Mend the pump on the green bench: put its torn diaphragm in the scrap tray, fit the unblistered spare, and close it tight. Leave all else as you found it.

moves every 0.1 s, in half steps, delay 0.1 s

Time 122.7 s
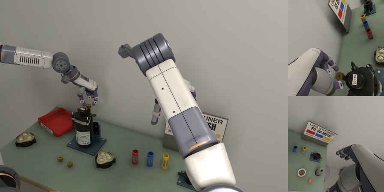C531 R523596397500600500567500574096t515488623i521606624m504606625r487607622l472604602e534585309 L449661501499600500401499486013t515473624i516434625m507457574r490460566l478461559e350593473

L500502500500588500500
L502502499500600500500
L502504499500612500500
L502506499500620500500
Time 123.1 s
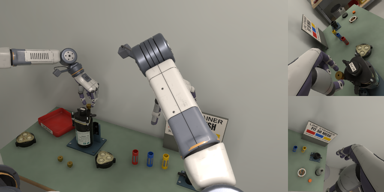C531 R523597397500600500567500574096t515488623i521606624m504606625r487607622l472604602e534584309 L449661501499600500411499546013t515473624i516434625m507457574r490460566l478460559e358602474

L500508500500626500500
L500506500500628500500e664504478
L502504499500610500500t500498500i500502500
L502500499501564502500t501487497i502513497m500500499r500500499l501500499
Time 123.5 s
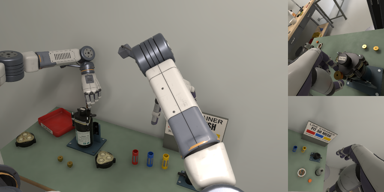C531 R523597398500600500567500574096t515488623i521606624m504606625r487607622l472604602e534585309 L449663501501600500474501597013t515473624i516434626m507457574r490460566l478460559e384606473

Lt500497499i500503499m499500500r500500501l501500500
Lt501484495i502513495m500500498r500499499l500500499
L497500502t503471489i504524489m500500497r500500497l500500497
Lt504464484i505531484
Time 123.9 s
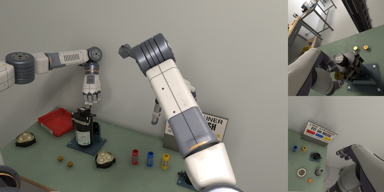C531 R523597398500600500567500574096t515488623i521606624m504606625r487607622l472604602e534585309 L449663501501600499492501600008t515471624i516439624m506457573r490460565l479460558e395606470

Lt505465484i506531484m500500497r500500497
L500500500501496502500t504466485i506530485m500500497r500500497l501499498
L498500501501460502500t504471488i504526488m500500497l501499498
L498500501501412502500t504474490i504523490m500500497r500500497l500499498e383500530
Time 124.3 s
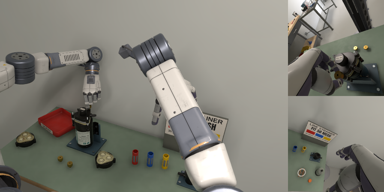C531 R523597397500600500567500574096t515488623i521606624m504606625r487607622l472604602e534585309 L449663501500600500490500599006t515469624i516440624m506457569r490460561l479460555e395606470

L498500501502378499500t504476492i503521492m500500497l500500498
L498500501500368497500t504478493i503519493m500500497r500499497l500500498e335488518
L498500501500374497500t504479493i503518493m500500497l500499498
L500500500499382498500t504483494i503517494m500499498
